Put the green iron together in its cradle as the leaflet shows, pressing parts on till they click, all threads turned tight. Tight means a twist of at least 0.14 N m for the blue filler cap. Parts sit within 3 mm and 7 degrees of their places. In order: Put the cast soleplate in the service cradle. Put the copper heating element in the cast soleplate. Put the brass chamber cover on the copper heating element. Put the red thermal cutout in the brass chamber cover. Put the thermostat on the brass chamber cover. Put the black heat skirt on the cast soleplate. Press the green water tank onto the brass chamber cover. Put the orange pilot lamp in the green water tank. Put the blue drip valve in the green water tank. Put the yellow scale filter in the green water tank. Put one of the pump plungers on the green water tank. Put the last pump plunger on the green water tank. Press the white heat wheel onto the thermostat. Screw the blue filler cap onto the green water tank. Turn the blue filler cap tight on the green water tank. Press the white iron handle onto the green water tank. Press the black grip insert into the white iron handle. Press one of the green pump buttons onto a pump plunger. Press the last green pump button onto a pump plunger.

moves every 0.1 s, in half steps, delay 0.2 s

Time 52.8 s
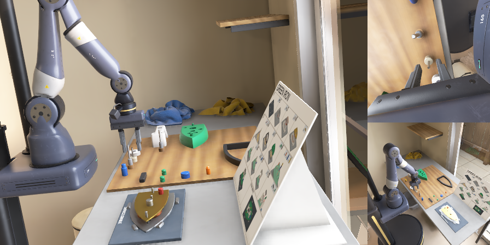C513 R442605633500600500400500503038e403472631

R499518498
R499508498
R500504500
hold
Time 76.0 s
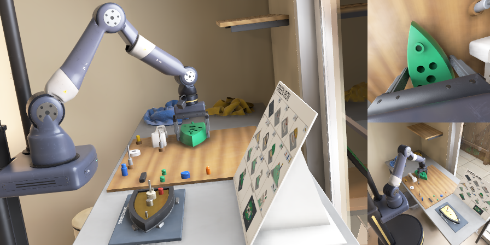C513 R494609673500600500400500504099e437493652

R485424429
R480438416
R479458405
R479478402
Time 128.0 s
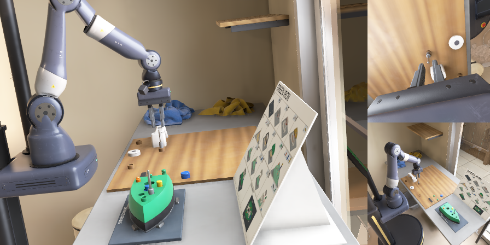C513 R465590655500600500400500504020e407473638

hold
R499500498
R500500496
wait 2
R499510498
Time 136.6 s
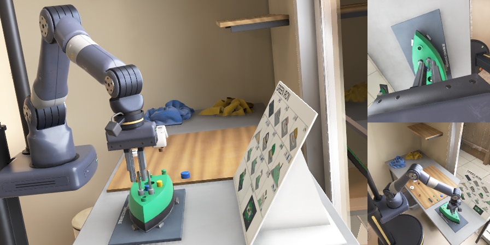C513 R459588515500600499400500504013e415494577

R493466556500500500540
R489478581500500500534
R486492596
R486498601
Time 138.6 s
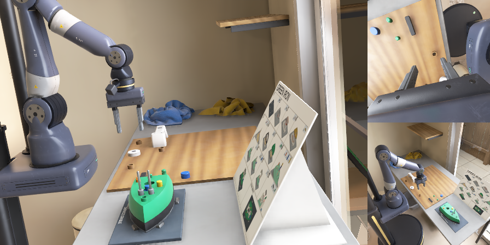C513 R446581613500600499400500504058e384468628

R490554592
R490560587
R490564587
R491566584
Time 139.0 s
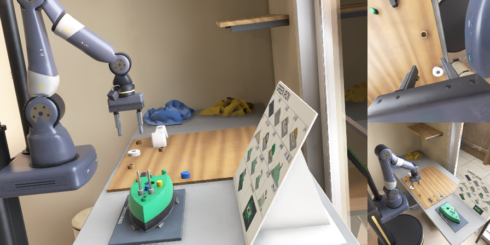C513 R443590634500600499400500503058e386468630

R492562574
R495544550
R498526526
hold
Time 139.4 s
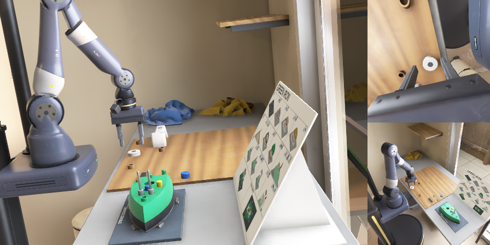C513 R441604651500600499400500503058e400471637

R501502502
hold
R500500500
R500502500
R501508497
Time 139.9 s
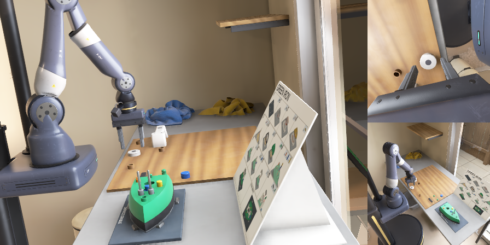C513 R441606653500600500400500503058e404473639

R501514497
R499516498
R499518498
R499516498
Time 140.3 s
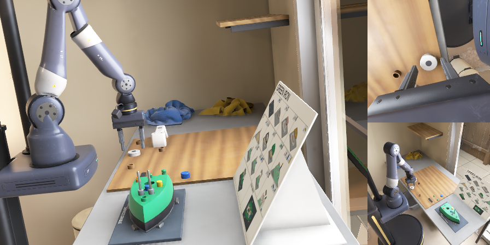C513 R441608653500600500400500503058e406473640

R500510500
R499506498
hold
hold
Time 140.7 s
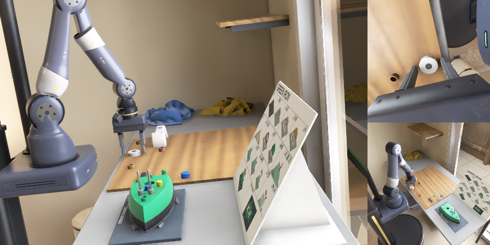C513 R441611653500600500400500503058e410475641

R500500500500500500474
hold
hold
hold
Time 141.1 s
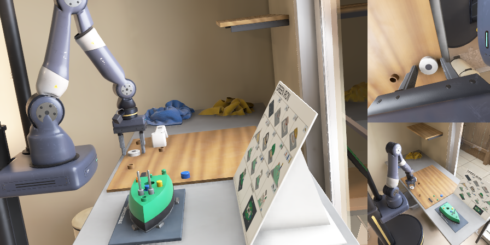C513 R441612653500600500400500503054e411475642

hold
R499488498
R500474496
R503452480
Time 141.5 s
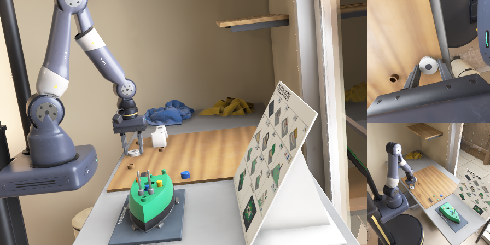C513 R441612653500600500400500503043e411475642

R507430458
R510426434
R513432418
R516454407
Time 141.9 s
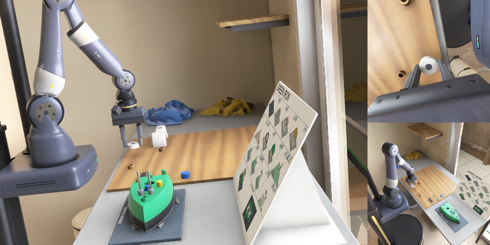C513 R442602649500600500400500503043e400471636

R519476399
R519492392
R519498395
R519500392
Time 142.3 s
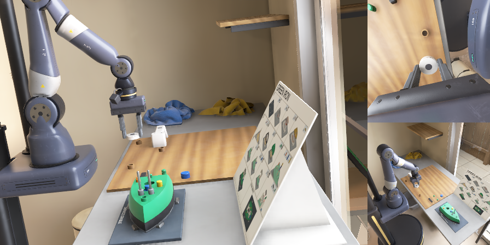C513 R445591632500600501400500504043e390469629

R519502392
R519502395
R519502395
R519502392
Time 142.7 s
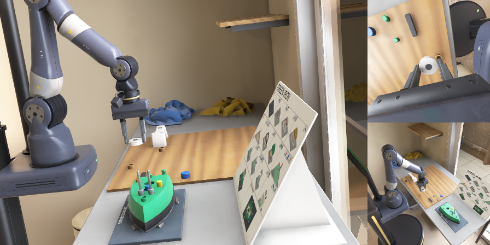C513 R449590606500600501400500504043e395470623

R521502391
R519502392
R518502393
R518502393
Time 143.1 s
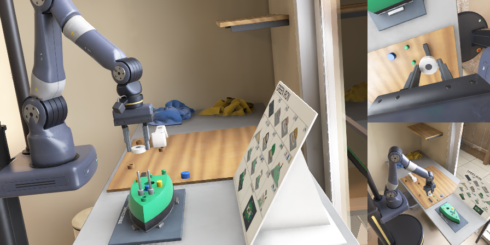C513 R454590583500600500400500504043e402473614

R520502397
R520502397
R519500395
R517500400
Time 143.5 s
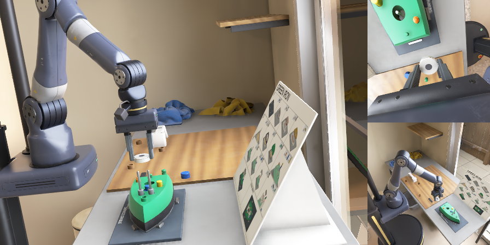C513 R458590560499600500400499504043e409478602

R516500407
R512504430
R507510458
R502508483
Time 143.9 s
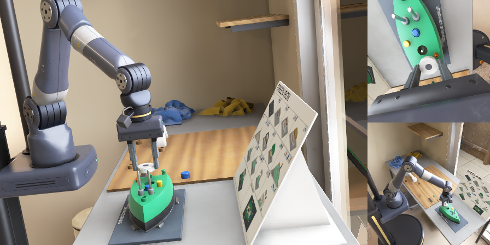C513 R462591538499600500400499504043e414486590

hold
hold
R499504503
R499508503
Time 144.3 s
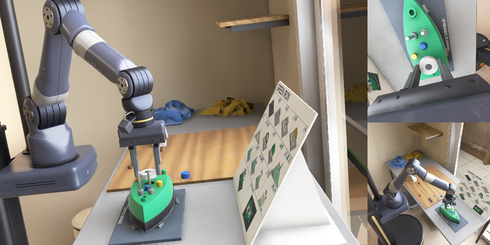C513 R463592532499600500400499504043e416489586

R499510503
R499510503
R498512501
R498514501
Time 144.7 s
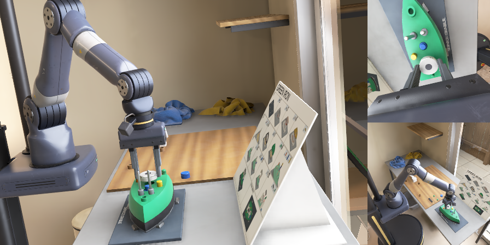C513 R463594532499600500400499504043e416489585

R498516501
R499516503
R497518504
R497526504
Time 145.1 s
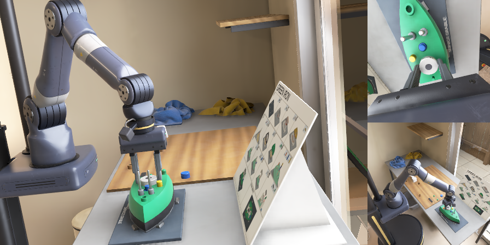C513 R463596532499600500400499504043e417490585

R496530505
R496532505
R496532505
R496530505
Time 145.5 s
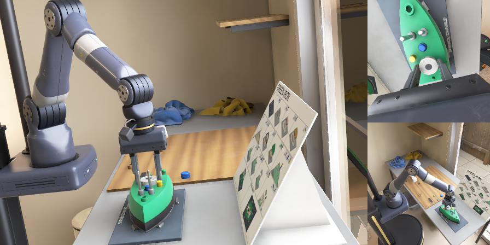C513 R463597532500600499400500504043e417490585

R497518504
R499504503
R499502503
R498500501
hold
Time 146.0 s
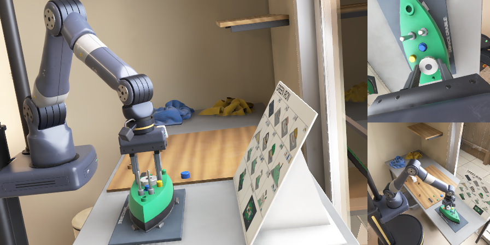C513 R463597532500600499400500504043e417490585

hold
R498502501500500500510
R498502501500500500508
R500500500
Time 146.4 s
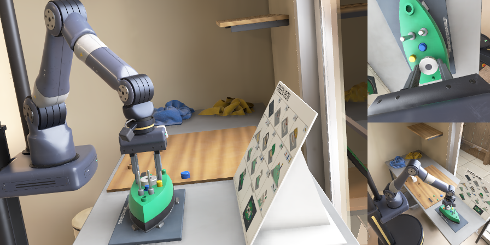C513 R463597532499600500400499504043e417490585

hold
R499490503
R501476506500496500500
R508470519500482500489
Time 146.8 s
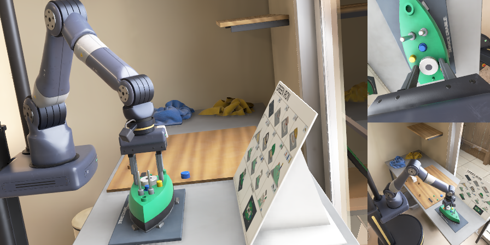C513 R463597532499600500400499504051e417490584

R517476536500460500500
R524486553500442500500
R529492564500430500500
R531498567500426500500
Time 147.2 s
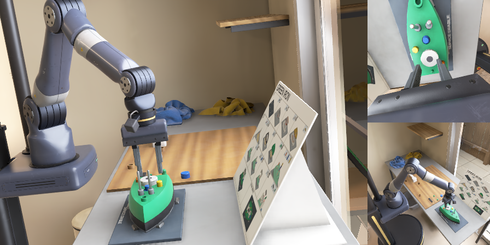C513 R465592537499600500401499488040e417488588

R533500566500424500500
R532500569500424500500
R533500571502422499500
R532506569502422499500
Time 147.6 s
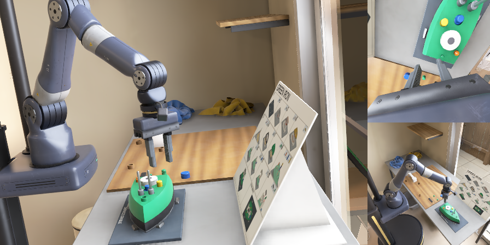C513 R472591551499600499422499438040e419485595

R530520565500424500500
R530540565500426500500
R531560563500430500500
R522560550500446500500
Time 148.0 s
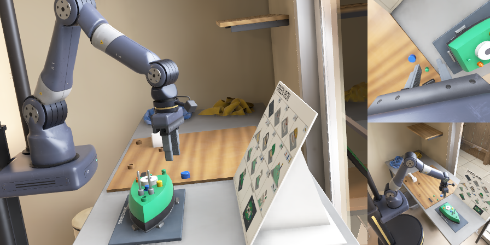C513 R479593566499600499470499404040e422484602

R512542532502464499500
R505520513502482499500
R502508504
hold
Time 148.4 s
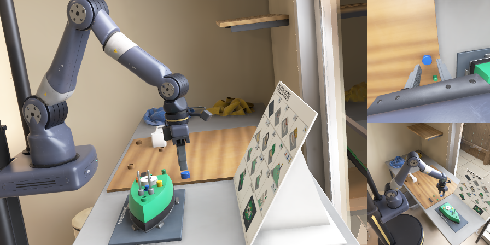C513 R484605577499600499512499401040e430488604

R498498501
hold
R500502500
R500508500
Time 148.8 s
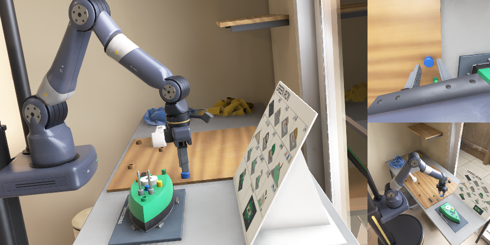C513 R485606577499600499514500401040e430489604

R499512498
R497516499
R498516501499500498500
R498514501
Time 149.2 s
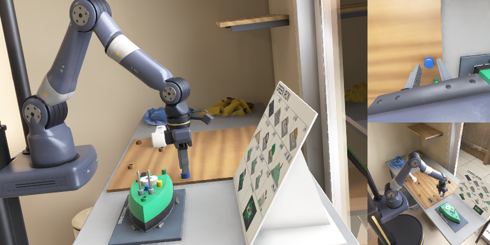C513 R485608577499600499514500401040e431490604

R500510500
hold
R498500501500500500474
hold
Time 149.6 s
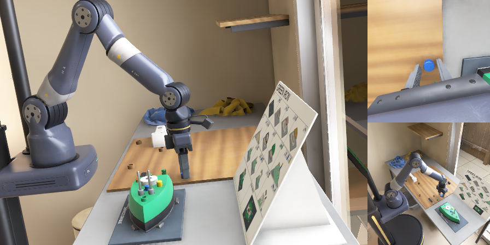C513 R485611577500600499514499401040e433491603

hold
hold
hold
hold
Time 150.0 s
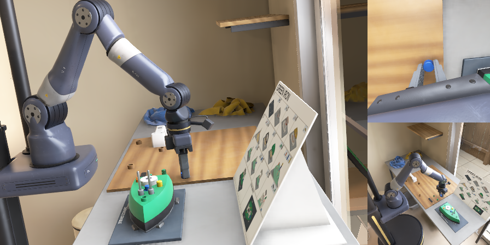C513 R485611577500600499514499401025e433491603

R499492498
R498480496
R493458488500490500500
R488436470500478500500
R482424449500464500500
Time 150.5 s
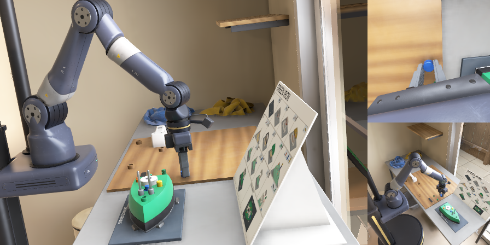C513 R485609577500600499514499401025e432490603

R477428431500454500500
R474432426500448500500
R475434423500446500500
R472436418498444501500
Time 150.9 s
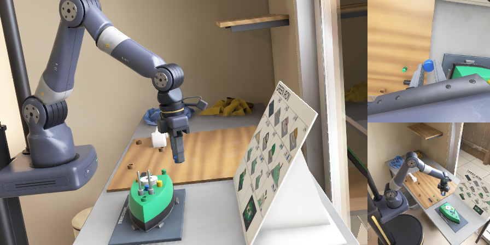C513 R481594566500600499539499408025e423485602

R471448416498442501500
R471464411498438501500
R469484408500436500500
R470496405500434500500
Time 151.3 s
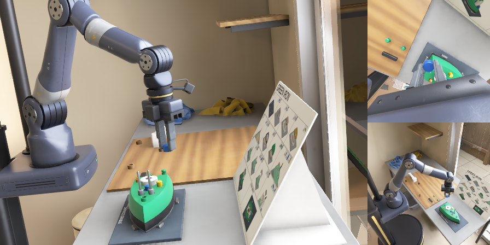C513 R476582551500600499570499428025e417484596

R470500405500432500500
R468500402497430499500
R468500406497434499500
R470506414498438501500
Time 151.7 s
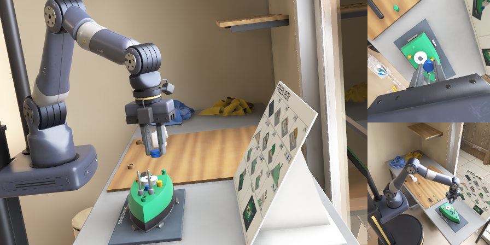C513 R469579527500600500597500477025e417489586

R473518424500446500500
R483534448500462500500
R490554473499480498500
R496556493497492499500
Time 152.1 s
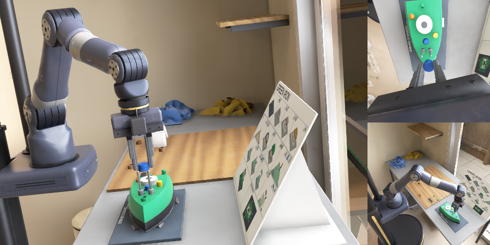C513 R463581508500600500597500522024e416498574

R498536501
R501518502500500500500
hold
hold
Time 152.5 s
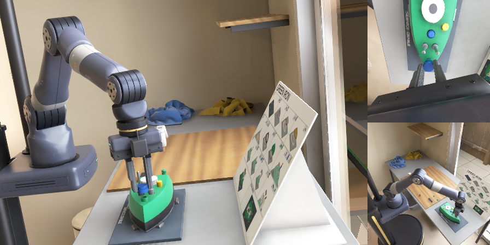C513 R461591504500600499595500532024e418502570

hold
R497502504
R497506504501500502500
R499508503
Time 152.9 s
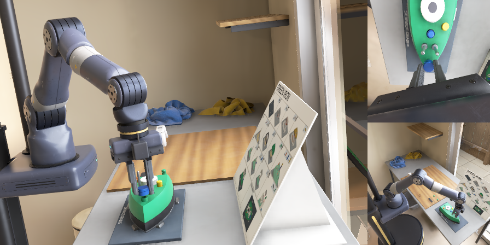C513 R462592504500600500595500532024e418503570

R500508500
R498506501
R498506501500506500500
R499504503500544500500
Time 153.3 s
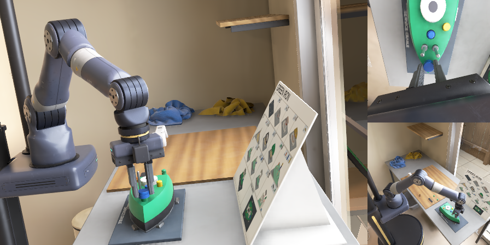C513 R462594504499600500595501532024e418504569

R498502501500586500500
R498502501500604500500
R498502501500610500500
R498502501500608500500
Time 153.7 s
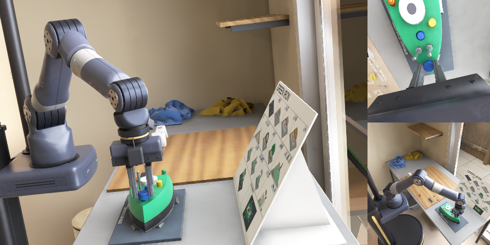C513 R462595504500600500599500489024e418504569

R498502501500610500500
R498502501500610500500
R498502501500608500500
R498502501500610500500
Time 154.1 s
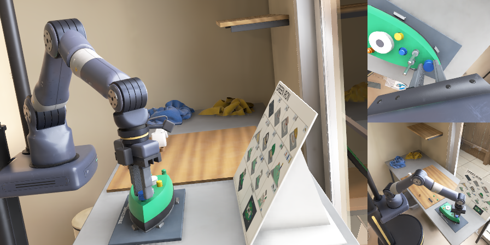C513 R462595504500600500567500426024e418504569

R498502501500610500500
R498502501500608500500
R498502501500608500500
R498502501500608500500
